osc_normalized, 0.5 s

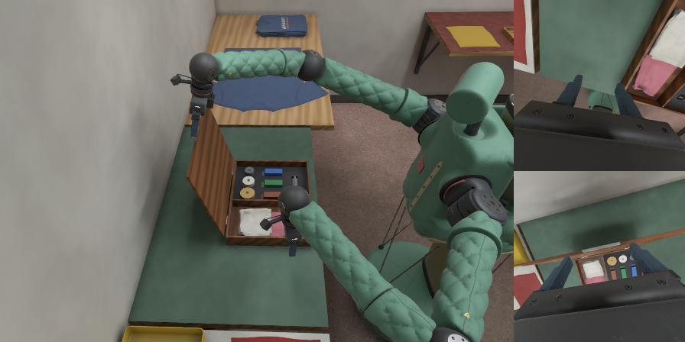R 964 14 419, 25 -1 -97, 1 -100 1, 105. L 647 317 172, 0 0 -100, 10 -100 0, 60. Base. Camera 689 1015 1189, 6 -71 -70, -100 -5 -3

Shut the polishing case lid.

[0.045, -0.019, -0.190, 0.010, -0.005, 0.000, -0.91, 0.000, 0.000, 0.000, 0.000, 0.000, 0.000, -0.10, 0.000, 0.000, 0.000]
